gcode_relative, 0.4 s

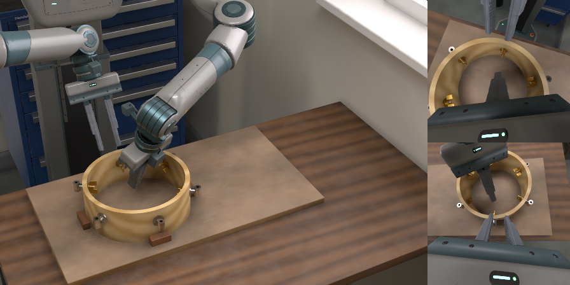R 496 -37 131, 44 8 -89, -8 -99 -13, 32. L 585 -4 66, -37 -14 -92, -48 87 7, 0. Camera 1919 -360 1152, -75 32 -58, 39 92 1

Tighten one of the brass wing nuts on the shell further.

T1 G91 G1 X55.1 Y-32.4 Z16.0 A7.2 B12.9 C-9.6 S32.0
T2 G91 G1 X21.2 Y-14.7 Z5.9 A-1.3 B-5.2 C24.0 S0.4
